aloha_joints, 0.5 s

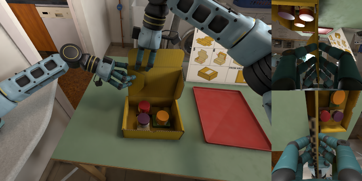R joints 101 14 -76 71 103 -102 -118, 500 -6 224, -5 18 -98, -100 2 6, 0, tips 19 -4 129, 19 8 129, -19 9 130, -19 -4 129. L joints 68 48 -65 97 130 -58 -147, 490 32 168, -4 -91 -40, 100 -2 -6, 1, tips 19 11 126, 19 -6 125, -19 -7 126, -19 10 126. Torso joints 592. Base. Head 2 47. Camera 133 4 492, 68 3 -73, 4 -100 0
[1.180, 0.840, -1.131, 1.691, 2.267, -1.008, -2.562, 0.01, 0.019, 0.011, 0.126, 0.019, -0.006, 0.125, -0.019, -0.007, 0.126, -0.019, 0.010, 0.126, 1.770, 0.245, -1.334, 1.232, 1.805, -1.772, -2.057, 0.00, 0.019, -0.004, 0.129, 0.019, 0.008, 0.129, -0.019, 0.009, 0.130, -0.019, -0.004, 0.129, 0.592, 0.000, 0.000, 0.000, 0.038, 0.821]

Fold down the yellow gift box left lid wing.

[1.182, 0.828, -1.132, 1.683, 2.260, -1.004, -2.561, 0.00, 0.019, 0.004, 0.123, 0.019, 0.007, 0.118, -0.019, 0.010, 0.115, -0.019, -0.007, 0.117, 1.774, 0.237, -1.334, 1.227, 1.805, -1.772, -2.051, 0.00, 0.019, 0.000, 0.126, 0.019, 0.000, 0.125, -0.019, -0.001, 0.125, -0.019, 0.004, 0.125, 0.592, 0.000, 0.000, 0.000, 0.038, 0.821]
